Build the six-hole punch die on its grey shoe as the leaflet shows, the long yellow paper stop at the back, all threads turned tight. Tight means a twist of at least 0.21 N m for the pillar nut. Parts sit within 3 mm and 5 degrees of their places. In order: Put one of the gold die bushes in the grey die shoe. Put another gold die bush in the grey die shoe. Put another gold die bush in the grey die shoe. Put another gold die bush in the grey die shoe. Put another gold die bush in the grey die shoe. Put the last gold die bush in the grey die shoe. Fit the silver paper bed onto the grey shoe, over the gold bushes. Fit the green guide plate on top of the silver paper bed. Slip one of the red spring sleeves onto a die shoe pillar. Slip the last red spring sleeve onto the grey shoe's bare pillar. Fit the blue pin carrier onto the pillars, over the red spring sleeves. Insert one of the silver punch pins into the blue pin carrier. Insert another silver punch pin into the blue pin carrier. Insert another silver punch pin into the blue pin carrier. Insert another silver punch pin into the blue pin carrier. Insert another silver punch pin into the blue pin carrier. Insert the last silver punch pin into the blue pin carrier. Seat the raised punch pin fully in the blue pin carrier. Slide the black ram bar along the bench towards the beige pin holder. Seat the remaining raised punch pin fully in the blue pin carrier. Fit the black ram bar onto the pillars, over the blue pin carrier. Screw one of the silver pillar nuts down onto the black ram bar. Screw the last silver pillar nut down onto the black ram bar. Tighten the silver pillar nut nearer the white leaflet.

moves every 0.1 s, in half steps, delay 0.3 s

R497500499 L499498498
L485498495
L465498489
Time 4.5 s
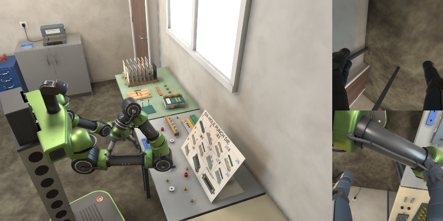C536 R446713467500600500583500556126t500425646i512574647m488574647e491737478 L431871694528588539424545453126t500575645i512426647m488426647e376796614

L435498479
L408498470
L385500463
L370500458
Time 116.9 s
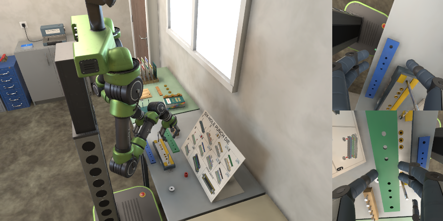C536 R501750534500600500405500469035t500474645i512526646m488526646e447723456 L459765560500600500582500558068t500543645i512458646m488458646e391712617

hold
R485498495
R472498489
R458498486
R453500482
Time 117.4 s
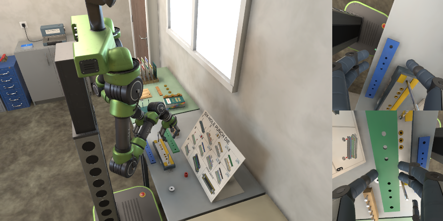C536 R501751534500600500405500469035t500474645i512526646m488526646e447723456 L459765560500600500582500558068t500543645i512458646m488458646e391712617

R456502482
R464504487
R476506491
R488506496
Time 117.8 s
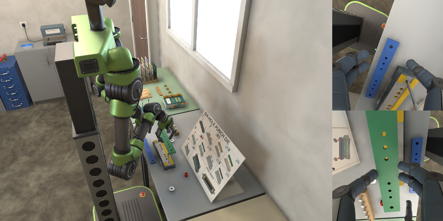C536 R495751532500600500405500469035t500474645i512526646m488526646e447722451 L459765560500600500582500558068t500543645i512458646m488458646e391712617

R494506499501500502500
R497506499
R498508501
R500508500
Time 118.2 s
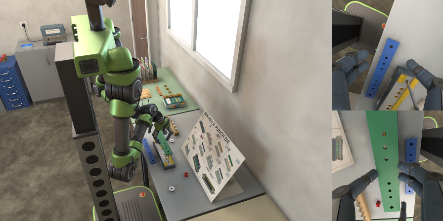C536 R491752530500600500405500469035t500474645i512526646m488526646e447721447 L459765560500600500582500558068t500543645i512458646m488458646e391712617

R498506501
R498504501
R498502501
R498502501
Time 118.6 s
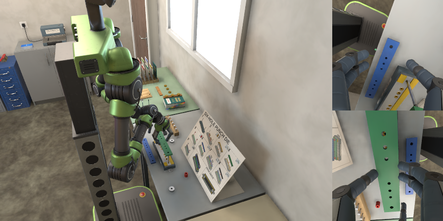C536 R491753531499600500405499469035t500474645i512526646m488526646e447721447 L459765560500600500582500558068t500543645i512458646m488458646e391712617

hold
hold
hold
R499500498
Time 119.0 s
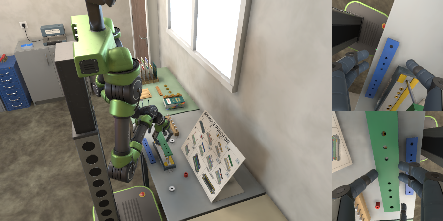C536 R491754531499600500405499469035t500474645i512526646m488526646e447721447 L459765560500600500582500558068t500543645i512458646m488458646e391712617

R498504497
R498508497
R498510497
R498510497
R499510498
hold
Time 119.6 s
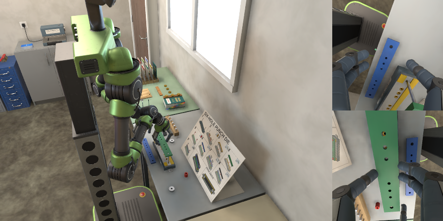C536 R491755531499600500405499469035t500474645i512526646m488526646e446720446 L459765560500600500582500558068t500543645i512458646m488458646e391712617

R500504500
R503502501
hold
R503502501
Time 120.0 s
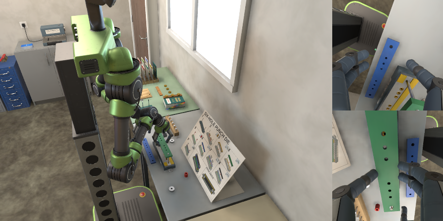C536 R491756530499600500405499469035t500474645i512526646m488526646e446720446 L459765560500600500582500558068t500543645i512458646m488458646e391711617

hold
R499500498
hold
R496500498
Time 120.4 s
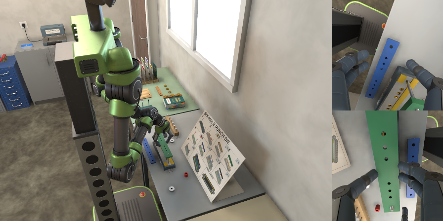C536 R491757530499600500405499469035t500474645i512526646m488526646e446720446 L459765560500600500582500558068t500543645i512458646m488458646e391712617

hold
hold
R499500498
R500502500
hold
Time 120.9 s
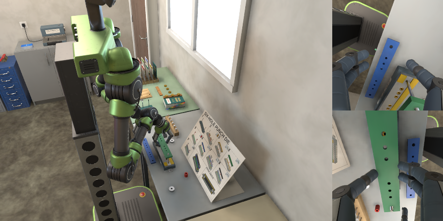C536 R491757530499600500405499469035t500474645i512526647m488526646e446720445 L459765560500600500582500558068t500543645i512458646m488458646e391712617

hold
hold
R500510500t500514496i500487496m500486496
R499522498
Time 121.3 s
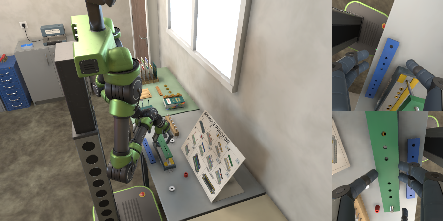C536 R491758530499600500405499469035t500474645i512526647m488526646e446720445 L459765560500600500582500558068t500543645i512458646m488458646e391712617

R499540498
R499554498
R499556498
R499550498
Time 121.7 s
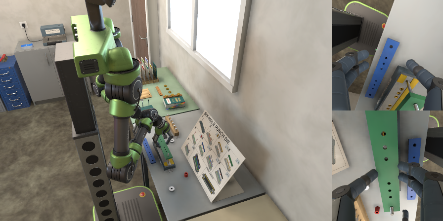C536 R491760530499600500405499469035t500474645i512526646m488526646e446720445 L459765560500600500582500558068t500543645i512458646m488458646e391712617

R499536498
R499524498
hold
hold
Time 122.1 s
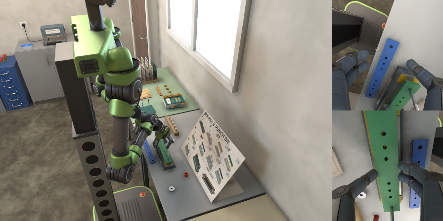C536 R491769530499600500405499469035t500474645i512526646m488526646e446720444 L459765560500600500582500558068t500543645i512458646m488458646e391712617

R500500500
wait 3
R499502498t500511497i500490497m500490497
Rt500504499i500497499m500496499
Rt500499500i500501500m500501500
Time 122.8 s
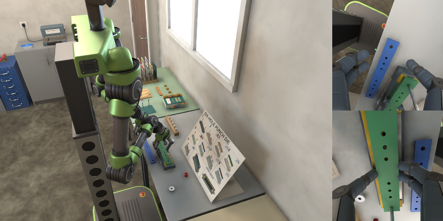C536 R491771530499600500405499469035t500474645i512526646m488526646e445720444 L459765560500600500582500558068t500543645i512458646m488458646e391712617

R500500500t500498500i500502500m500502500
R500486500t500497500i500503500m500504500
R500470500t500496500i500504500m500504500
R499450498t500494500i500506500m500506500
R497442499
R497444499
R498454501
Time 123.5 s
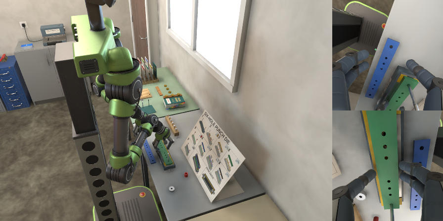C536 R491768530499600500405500469045t500469645i512530646m488531646e446720444 L459765560500600500582500558068t500543645i512458646m488458646e391712617

R500470500
hold
hold
hold
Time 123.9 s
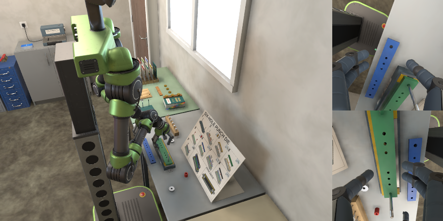C536 R491760530499600500405500469051t500466645i512533646m488533646e446720445 L459765560500600500582500558068t500543645i512458646m488458646e391712617

hold
B499500500
B492500500
B480500500
B465500500
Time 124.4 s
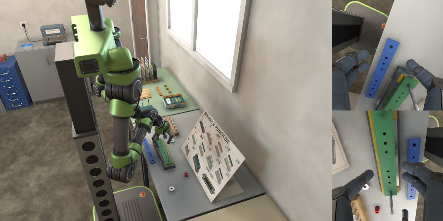C536 R491759530499600500405499469051t500465645i512533646m488534646e446720445 L459765560500600500582500558068t500543645i512458646m488458646e390712617

B453499501
B444499501
B440499501
B441500500
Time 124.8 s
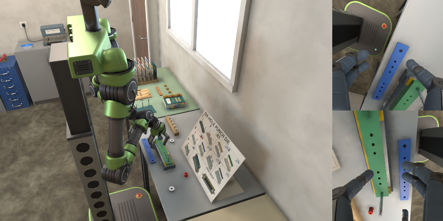C536 R482759528499600500405499469051t500465645i512533646m488534646e439720442 L450766557500600500582500558068t500543645i512458646m488458646e383711614

B445499500
B453499500
B464500501
B478500501
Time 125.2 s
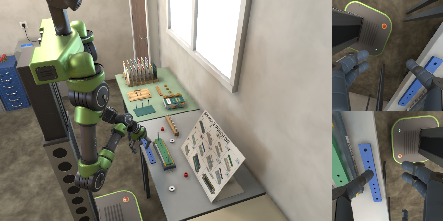C536 R456759518500600500405500468051t500465645i512533646m488534646e415720434 L424765548500600500581499558068t500543645i512458646m488458646e359711606

hold
hold
hold
hold
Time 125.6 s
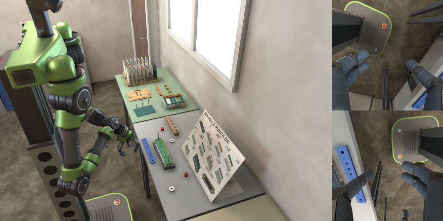C536 R443759514500600500405500468051t500465645i512533646m488534646e399720429 L411765544501600500581499558068t500543645i512458646m488458646e343712600

hold
hold
hold
hold
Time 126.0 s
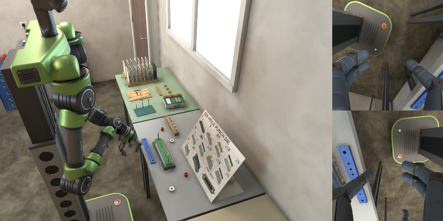C536 R445759515499600500405499468051t500465645i512533646m488534646e400720429 L413766544500600500581500558068t500543645i512458646m488458646e344712600

hold
R503498501m500499500
R508484497500502500500t500501500i500499500
R517466494t500507499i500495499m500495499
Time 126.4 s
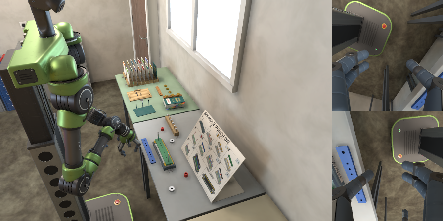C536 R444759514499600500405500468051t500465645i512533646m488534646e400720429 L412765544500600500581500558068t500543645i512458646m488458646e343712600

R543456485500506500500t500501500i500499500m500499500
R571454477500508500500t500507499i500494499m500494499
R598462468500510500500t500500501i500499501m500499501
R617472460499510498500t500504500i500497500m500497500
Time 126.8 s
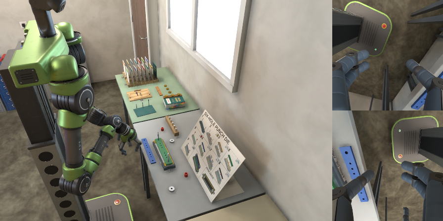C536 R446756514499600500405499469046t500468645i512531646m488531646e399720430 L412765544500600500581500558068t500543645i512458646m488458646e343712600

R627482459499510498500t500498501i500501501m500501501
R633492457499510498500
R635500456499510498500
R634508454499510498500
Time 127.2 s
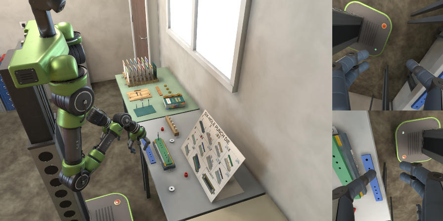C536 R461750509499600500403499474041t500471645i512529646m488529646e396722438 L412765544500600500581500558068t500543645i512458646m488458646e343712600

R632516455499510498500
R631522456499512498500
R629528458501512497500
R629534458501512497500
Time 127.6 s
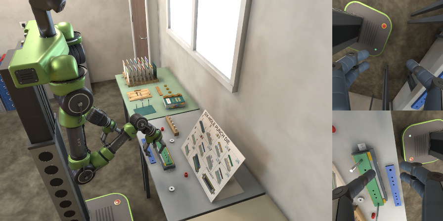C536 R483751502499600500402499479043t500469645i512530647m488530647e399724450 L412765544500600500581500558068t500543645i512458646m488458646e343712600

R625544458499510498500
R619554461499510498500
R605564465499510498500
R586572472501510497500
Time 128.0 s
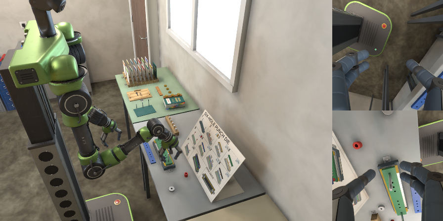C536 R504755495499600500401499486044t500469645i512530647m488530647e410725458 L412765544500600500581500558068t500543645i512458646m488458646e343712600

R558568480501508497500
R533558489
R513538494499504498500
hold
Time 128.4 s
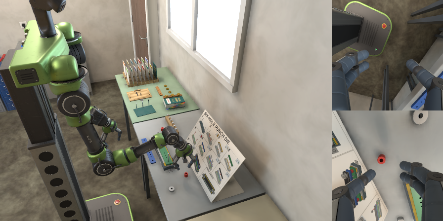C536 R521766490499600500400499491044t500469645i512530647m488530647e422724462 L413765544500600500581500558068t500543645i512458646m488458646e343712600

hold
hold
hold
hold
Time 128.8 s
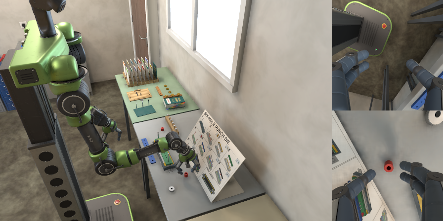C536 R524772489499600500400499493044t500469645i512530647m488530647e424724462 L412765544500600500581500558068t500543645i512458646m488458646e343711600

R497512499t500505500i500495500m500495500
R497522499
R497530499i500495500m500495500
R497528499t500505500i500495500m500495500
R500524500t500501500i500499500m500499500
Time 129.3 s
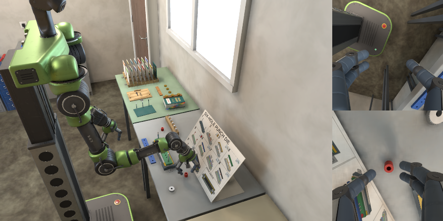C536 R523773489500600500400500493040t500471645i512528647m488528647e424724462 L412765544500600500581500558068t500543645i512458646m488458646e343712600

R499516498t500504499i500497499m500496499
R500510500t500502500i500497500m500498500
R497504499i500498500
Rt500505499i500496499m500496499
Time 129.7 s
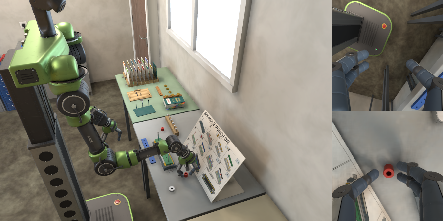C536 R523778489499600500400499493031t500476645i512524647m488524647e424724462 L412765544500600500581500558068t500543645i512458646m488458646e343712600

Rt500501500i500499500m500499500
hold
Rt500498501
hold
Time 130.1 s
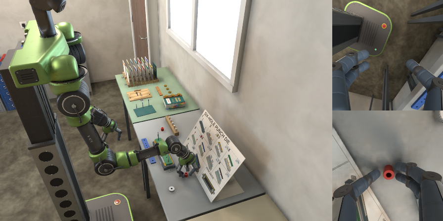C536 R523779489500600500400500493024t500479645i512520646m488520646e424724462 L412765544500600500581500558068t500543645i512458646m488458646e343712600

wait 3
Rt500505500i500496500m500495500
hold
Rt500505500i500496500
Rt500505500i500495500m500495500
Rt500505500m500495500
Rt500505500i500495500m500495500
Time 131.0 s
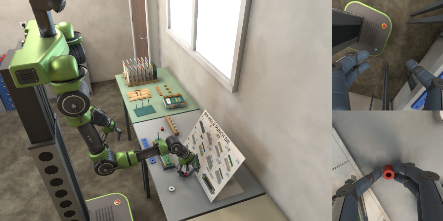C536 R523778489500600500400500493019t500482646i512518646m488517647e423724462 L412765544500600500581500558068t500543645i512458646m488458646e343712600

Rt500501500i500499500m500499500
Rt500504498i500497499m500498499
R499498498t500507497i500495498m500495498
Rt500509496i500494497m500493497
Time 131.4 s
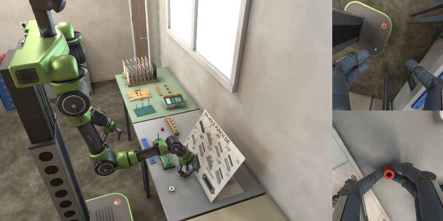C536 R523778489500600500400500493012t500485646i512515647m488514647e424724462 L412765544500600500581500558068t500543645i512458646m488458646e343712600

hold
Rt500508497i500493498
Ri500493498
hold
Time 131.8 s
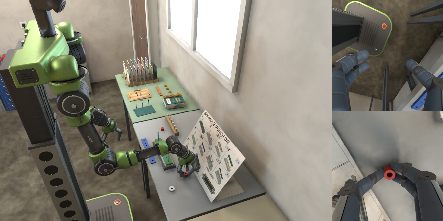C536 R523778489500600500400500493010t500486645i512514646m488513646e424724462 L412765544500600500581500558068t500543645i512458646m488458646e343712600

hold
R496478500500502500500
R495454503500504500500
R483422511500510500500
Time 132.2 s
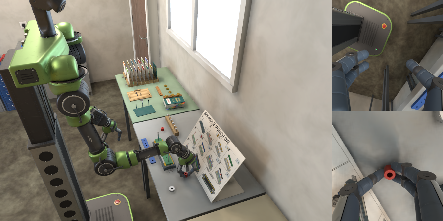C536 R523778489500600500400500493010t500487645i512514647m488513646e424724462 L412765544500600500581500558068t500543645i512458646m488458646e343712600

R470402521500516500500
R450392533500520500500
R436392545500522500500
R422402556500522500500
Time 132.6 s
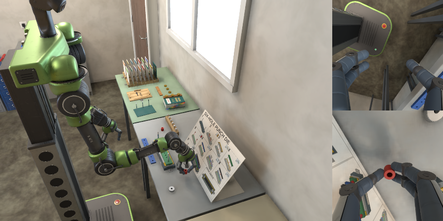C536 R521769490500600500400500498010t500487645i512514647m488513646e423724462 L412765544500600500581500558068t500543645i512458646m488458646e343711600

R413416561500522500500
R415438560501520502500
R422462553501518502500
R443488540501514502500
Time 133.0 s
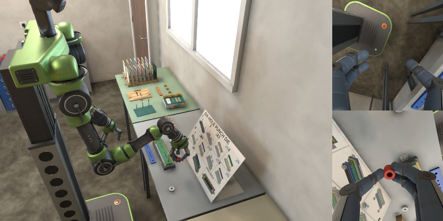C536 R510752499500600500400500510010t500487645i512514647m488513646e420724463 L412765544500600500581500558068t500543645i512458646m488458646e343712600

R460506527501510502500
R480512513
hold
R496504500
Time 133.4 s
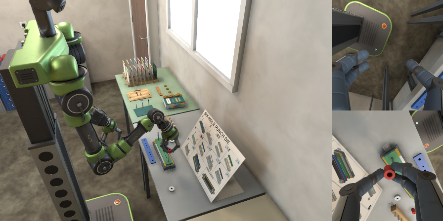C536 R501748506500600500402500518010t500487645i512514647m488513646e418725463 L412765544500600500581500558068t500543645i512458646m488458646e343712600

hold
hold
hold
R498502497499500503500
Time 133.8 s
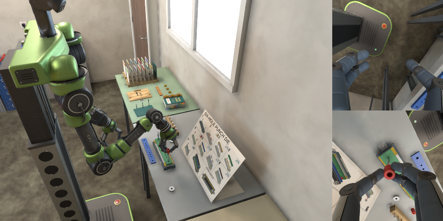C536 R499750507500600500402499520010t500487645i512514647m488513646e417725463 L412765544500600500581500558068t500543645i512458646m488458646e343712600

R500506496499502506500
R500512496
R499516498500500504500i500492497
R499520498
R497526499
R496534498500500500500
